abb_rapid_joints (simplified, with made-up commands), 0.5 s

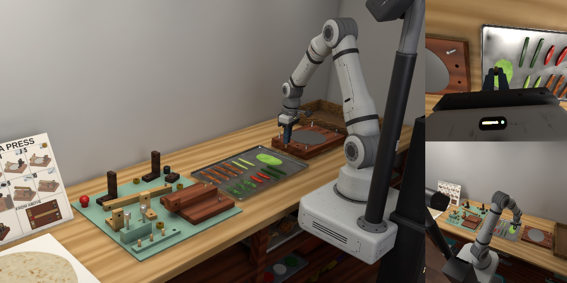R joints 21 27 116 1 37 -33, 498 -165 108, 0 1 -100, -19 98 1, 9. Torso joints 560. Base. Camera -606 1355 890, 66 -64 -40, -69 -73 4
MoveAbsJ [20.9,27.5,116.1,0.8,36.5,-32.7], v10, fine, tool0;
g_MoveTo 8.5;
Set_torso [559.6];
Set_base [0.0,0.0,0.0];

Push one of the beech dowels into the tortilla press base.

MoveAbsJ [31.5,35.5,103.4,0.1,41.0,-42.8], v300, fine, tool0;
g_MoveTo 0.0;
